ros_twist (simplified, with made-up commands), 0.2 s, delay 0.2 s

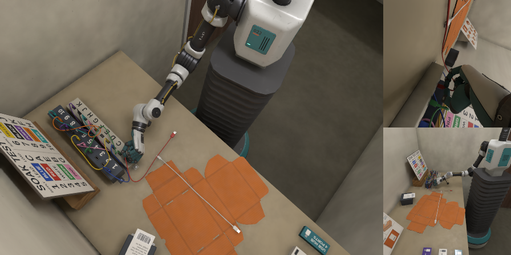R 589 -288 881, 86 -38 -34, 40 92 -1, 0, tips 18 39 106, 23 54 109, 7 45 63, -10 43 56, -22 42 51. Base. Camera 819 22 2041, -40 -10 -91, -46 88 11

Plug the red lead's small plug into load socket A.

twist: {linear: {x: 0.000, y: 0.000, z: 0.000}, angular: {x: 0.00, y: 0.00, z: 0.00}}
gripper: {position: 0.000}
thumb: {thumb_x: 0.000, thumb_y: 0.000, thumb_z: 0.000}
index: {index_x: 0.000, index_y: 0.000, index_z: 0.000}
middle: {middle_x: 0.000, middle_y: 0.000, middle_z: 0.000}
ring: {ring_x: 0.000, ring_y: 0.000, ring_z: 0.000}
little: {little_x: 0.000, little_y: 0.000, little_z: 0.000}
cmd_vel: {linear: {x: 0.000, y: 0.000}, angular: {z: 0.00}}
